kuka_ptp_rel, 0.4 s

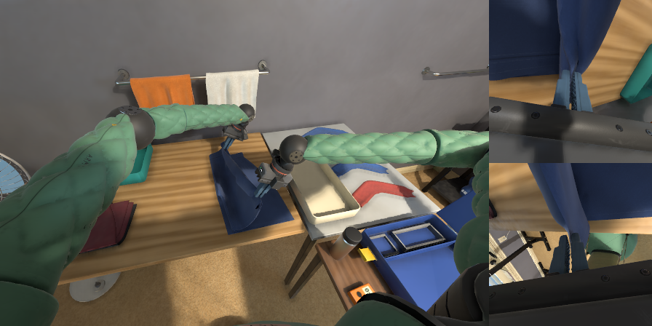R joints 76 64 -92 136 85 -58 69, 526 -155 963, -1 47 -88, 0 -88 -47, 5. L joints 86 -1 -109 56 -99 98 -121, 910 -83 889, -1 51 -86, 0 86 51, 5. Torso joints 729. Base. Camera 146 -23 1493, 71 -15 -69, -21 -98 0

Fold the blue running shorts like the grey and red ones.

R: PTP_REL {A1 -3.96, A2 5.03, A3 -2.44, A4 -2.85, A5 2.38, A6 7.36, A7 -10.65}
R: GRIP(4.5)
L: PTP_REL {A1 -2.34, A2 -5.49, A3 -2.46, A4 -7.66, A5 -1.38, A6 1.35, A7 -1.80}
